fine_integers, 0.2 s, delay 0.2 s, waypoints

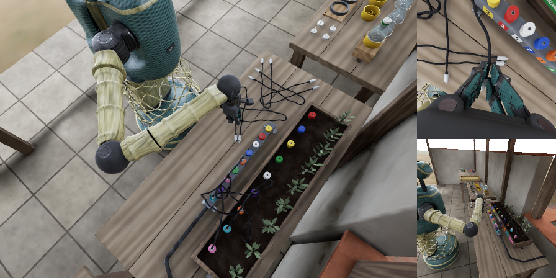R 666 -131 106, 13 4 -99, 29 -96 0, 11. Camera 931 -605 1100, -28 30 -91, 81 59 -5
66551,-13138,10590,-30801,-4503,-2088,1089

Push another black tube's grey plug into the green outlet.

68709,-18243,13169,-30023,-1808,-7823,17
